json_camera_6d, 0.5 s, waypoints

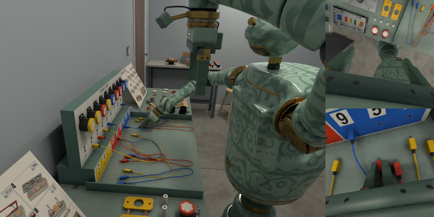R -127 106 1329, -73 62 30, 6 -38 92, 12. L 79 -63 505, -3 92 38, 0 -38 93, 110. Base. Camera 620, 4 -93 -38
{"right": {"position": [-0.127, 0.106, 1.329], "rotation": [-0.682, -0.691, -0.239, 0.057, -0.377, 0.925], "gripper": 0.012}, "left": {"position": [0.079, -0.063, 0.505], "rotation": [-0.999, -0.031, -0.016, -0.004, -0.379, 0.925], "gripper": 0.110}, "base": [0.000, 0.000, 0.000]}

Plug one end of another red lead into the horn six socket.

{"right": {"position": [-0.104, 0.069, 1.308], "rotation": [-0.681, -0.692, -0.240, 0.058, -0.378, 0.924], "gripper": 0.000}, "left": {"position": [0.079, -0.063, 0.505], "rotation": [-0.999, -0.031, -0.017, -0.004, -0.379, 0.925], "gripper": 0.110}, "base": [0.000, 0.000, 0.000]}
